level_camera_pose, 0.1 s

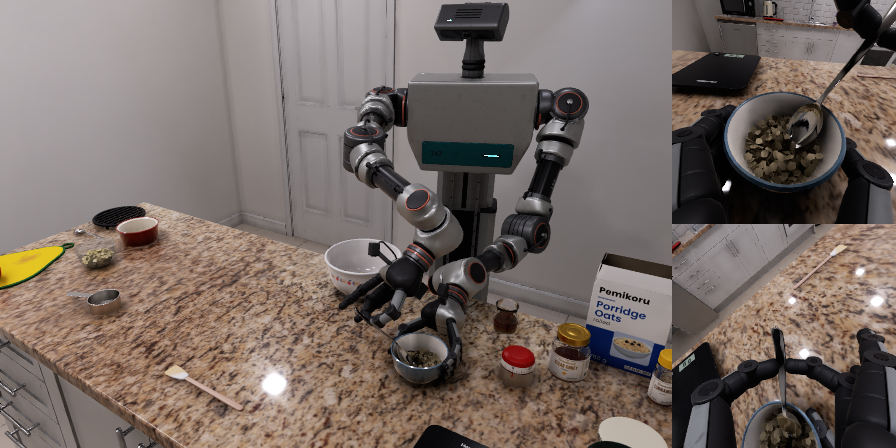R 42 566 816, -65 62 -44, -34 28 90, 4, tips 0 -14 129, 23 86 142, 0 8 130, -23 85 142. L 147 654 818, -54 35 -77, -82 0 58, 96, tips 0 58 145, 23 -60 146, 0 -56 147, -23 -48 147. Base. Camera 692, -1 40 92, 100 3 0
R510641454435562456466528590004t500500500i500500500m500500500r500500500 L537664455446535423418500558096t500500500i500500500m500500500r500500500 B500500500

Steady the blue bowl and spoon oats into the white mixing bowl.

R510646454444570455469533589000t500503498m500497499r500498501 L537663455446535423418500558081t500463498i500528499m500525499r500515499
